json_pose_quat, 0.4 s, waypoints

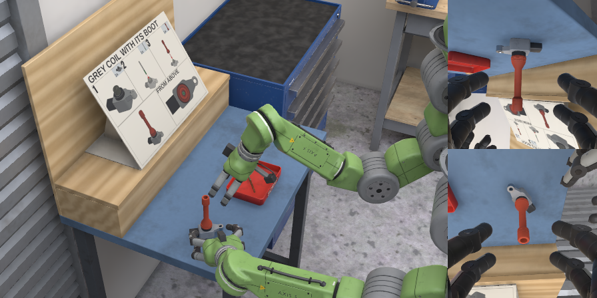R 554 -148 198, 38 -7 -92, 24 97 2, 60, tips 18 -38 146, 18 38 146, -18 38 146, -18 -38 146. L 563 -50 116, 40 -77 -50, 89 46 0, 69, tips 19 43 147, 18 -42 146, -18 -43 146, -18 43 146. Camera 315 924 1241, 17 -75 -64, -98 -22 0
{"right": {"position": [0.554, -0.148, 0.198], "rotation": [0.198, 0.120, 0.973, -0.013], "gripper": 0.060, "thumb": [0.018, -0.038, 0.146], "index": [0.018, 0.038, 0.146], "middle": [-0.018, 0.038, 0.146], "ring": [-0.018, -0.038, 0.146]}, "left": {"position": [0.563, -0.050, 0.116], "rotation": [0.426, 0.450, 0.740, -0.260], "gripper": 0.069, "thumb": [0.019, 0.043, 0.147], "index": [0.018, -0.042, 0.146], "middle": [-0.018, -0.043, 0.146], "ring": [-0.018, 0.043, 0.146]}}

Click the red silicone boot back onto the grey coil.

{"right": {"position": [0.551, -0.148, 0.198], "rotation": [0.194, 0.120, 0.974, -0.014]}, "left": {"position": [0.563, -0.050, 0.115], "rotation": [0.426, 0.450, 0.741, -0.260], "gripper": 0.070, "index": [0.018, -0.043, 0.146]}}
